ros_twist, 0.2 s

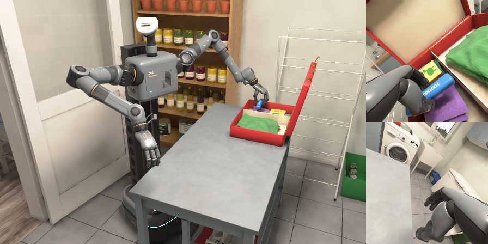R 563 -384 982, 0 0 -100, 98 -19 0, 57, tips 17 10 124, 27 83 125, 6 83 125, -16 83 121. L 366 669 901, 0 -1 -100, -91 -41 0, 26, tips 17 -26 123, 25 -68 125, 6 -68 124, -14 -67 121. Base. Camera 1565 -1035 1748, -69 58 -44, 65 76 -2

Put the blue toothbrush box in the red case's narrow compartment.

right_twist: {linear: {x: 0.001, y: 0.001, z: -0.011}, angular: {x: 0.00, y: 0.00, z: 0.00}}
right_gripper: {position: 0.057}
right_thumb: {thumb_x: 0.000, thumb_y: 0.000, thumb_z: 0.000}
right_index: {index_x: 0.000, index_y: 0.000, index_z: 0.000}
right_middle: {middle_x: 0.000, middle_y: 0.000, middle_z: 0.000}
right_ring: {ring_x: 0.000, ring_y: 0.000, ring_z: 0.000}
left_twist: {linear: {x: -0.003, y: -0.001, z: -0.010}, angular: {x: 0.00, y: 0.00, z: 0.00}}
left_gripper: {position: 0.011}
left_thumb: {thumb_x: 0.000, thumb_y: 0.000, thumb_z: 0.000}
left_index: {index_x: 0.000, index_y: 0.000, index_z: 0.000}
left_middle: {middle_x: 0.000, middle_y: 0.000, middle_z: 0.000}
left_ring: {ring_x: 0.000, ring_y: 0.000, ring_z: 0.000}
cmd_vel: {linear: {x: 0.000, y: 0.000}, angular: {z: 0.00}}
